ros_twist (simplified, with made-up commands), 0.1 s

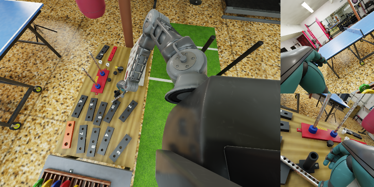R 345 -393 96, 4 4 -100, 76 -65 0, 38, tips 15 21 124, 24 73 125, 6 74 125, -10 40 66. L 499 341 505, 39 -1 -92, -92 0 -39, 96, tips 15 12 123, 21 -106 124, 4 -106 125, -13 -107 122. Base. Head -85 68. Camera 165 -57 890, 3 -37 -93, -100 -9 0

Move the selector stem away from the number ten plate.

right_twist: {linear: {x: 0.003, y: -0.005, z: -0.013}, angular: {x: -0.03, y: 0.01, z: -0.14}}
right_gripper: {position: 0.038}
right_thumb: {thumb_x: 0.000, thumb_y: 0.000, thumb_z: 0.000}
right_index: {index_x: 0.000, index_y: 0.000, index_z: 0.000}
right_middle: {middle_x: 0.000, middle_y: 0.000, middle_z: 0.000}
right_ring: {ring_x: 0.000, ring_y: 0.000, ring_z: 0.000}
left_twist: {linear: {x: 0.000, y: 0.000, z: 0.000}, angular: {x: 0.00, y: 0.00, z: 0.00}}
left_gripper: {position: 0.096}
left_thumb: {thumb_x: 0.000, thumb_y: 0.000, thumb_z: 0.000}
left_index: {index_x: 0.000, index_y: 0.000, index_z: 0.000}
left_middle: {middle_x: 0.000, middle_y: 0.000, middle_z: 0.000}
left_ring: {ring_x: 0.000, ring_y: 0.000, ring_z: 0.000}
cmd_vel: {linear: {x: 0.000, y: 0.000}, angular: {z: 0.00}}
head: {pan: 0.00, tilt: 0.00}
